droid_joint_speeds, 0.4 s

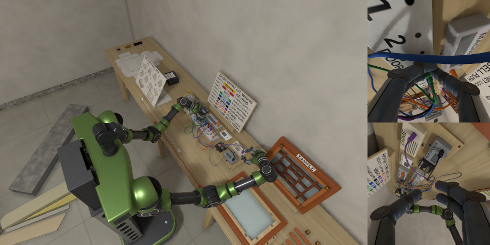R joints 18 53 67 70 -87 157, 743 -227 217, -2 69 -72, -78 -46 -42, 22, tips 0 -20 145, 12 19 147, -12 19 147. L joints 17 36 74 55 -65 159, 761 245 66, 22 -60 -77, 92 -14 37, 0, tips 0 10 144, 12 4 142, -12 -11 146. Torso joints 488. Base. Camera 69 -554 1360, 33 52 -79, 85 -53 0

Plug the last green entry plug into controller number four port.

[-0.04, -0.15, 0.40, -0.28, -0.12, 0.13, 0.83, 0.000, 0.000, 0.000, 0.000, 0.000, 0.000, 0.000, 0.000, 0.000, 0.00, 0.00, -0.01, 0.00, 0.00, -0.01, 1.00, 0.000, 0.059, 0.028, 0.000, -0.024, 0.011, 0.000, -0.063, 0.029, 0.000, 0.000, 0.000, 0.000]
